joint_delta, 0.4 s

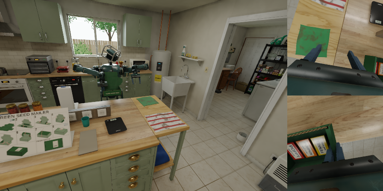R joints 118 41 -114 109 -71 80 62, 423 -168 171, -1 -1 -100, 1 -100 1, 9. L joints 125 62 -105 120 -94 79 60, 466 252 264, 50 0 -87, 1 -100 1, 85. Torso joints 455. Base. Camera 1855 -267 770, -83 38 -42, 39 92 6

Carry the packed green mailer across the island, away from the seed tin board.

R503506502508501499502491 L504502502507501503504500 B556507494
